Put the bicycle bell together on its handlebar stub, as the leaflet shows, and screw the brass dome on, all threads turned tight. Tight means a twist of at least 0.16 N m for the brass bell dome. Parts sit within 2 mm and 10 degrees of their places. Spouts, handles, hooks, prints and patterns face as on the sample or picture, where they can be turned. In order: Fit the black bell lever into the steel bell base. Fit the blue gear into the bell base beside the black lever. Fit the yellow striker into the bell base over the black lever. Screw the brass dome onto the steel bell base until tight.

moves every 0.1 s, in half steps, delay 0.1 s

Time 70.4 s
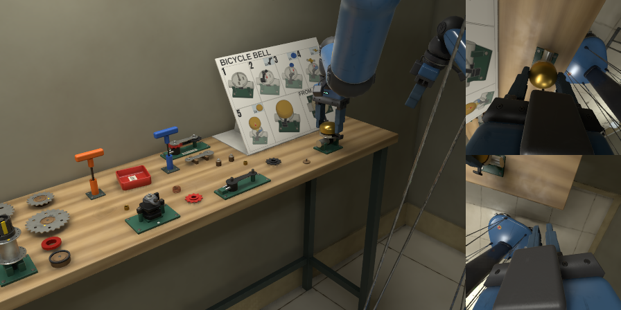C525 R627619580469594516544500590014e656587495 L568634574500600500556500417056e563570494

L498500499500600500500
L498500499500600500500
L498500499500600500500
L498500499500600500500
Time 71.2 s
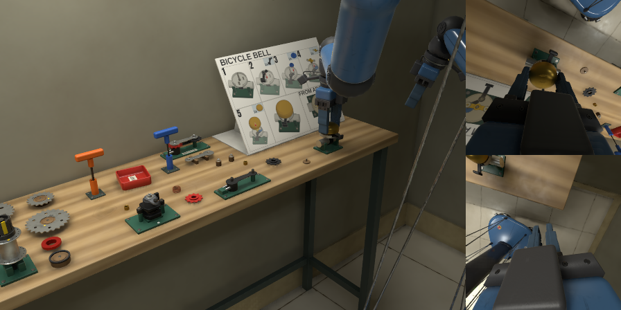C525 R627619580469594516544500590014e656587495 L568634574500600500427500431057e563570495

L498500499500548500490
L499500497500536500490
L499500497500524500490
L499500497500516500500
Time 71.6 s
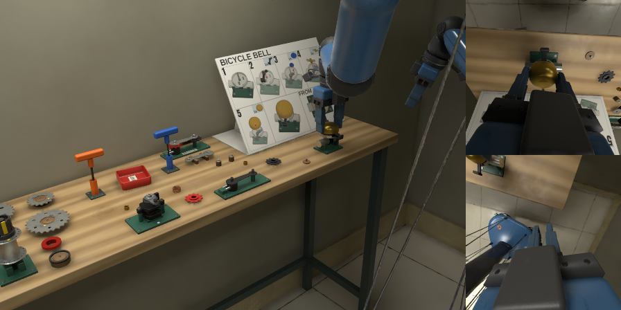C525 R627619580469594516544500590014e656587495 L568634574500600500412500453056e563570495

L499500497500514500500
hold
hold
L499500497500506500504
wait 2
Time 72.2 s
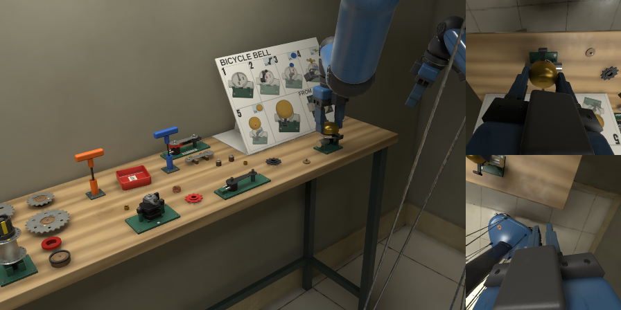C525 R627619580469594516544500590014e656587495 L568634574500600500410500457055e563570494

L499500497499504502521
hold
L500498500500502500500
hold
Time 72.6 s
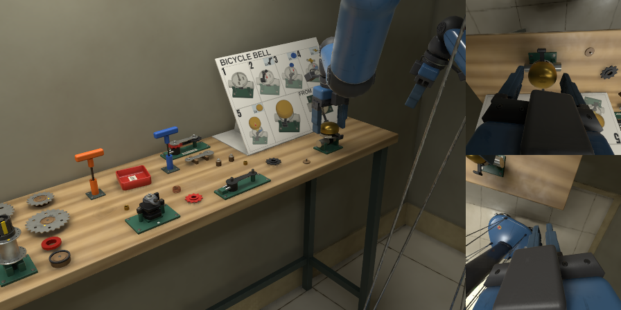C525 R627619580469594516544500590014e656587495 L568634574500600500409500458077e563570494

L500488500
L501470498
L506452494
L514440485
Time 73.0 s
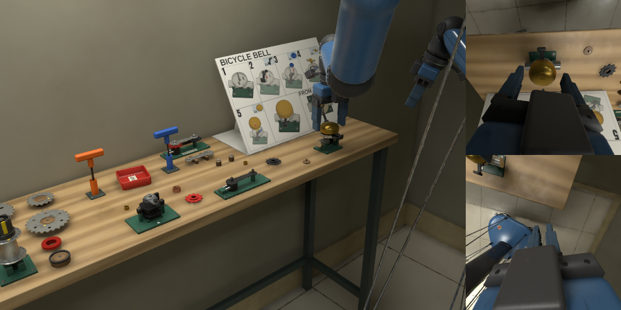C525 R627619580469594516544500590014e656587495 L568630574500600500409500458077e563570494

L522442471
L533456457
L534472458
L526482467
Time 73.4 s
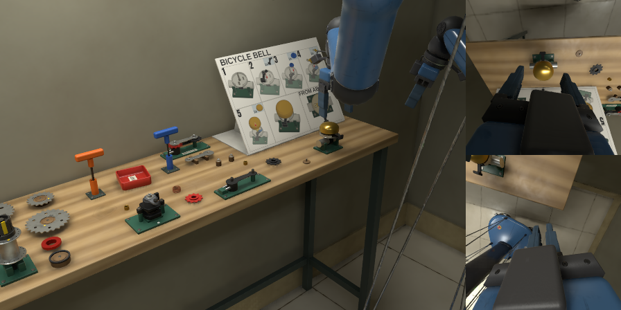C525 R627619580469594516544500590014e656587495 L574619567500600500409500458077e565574488

L517490480
L507496492
hold
hold
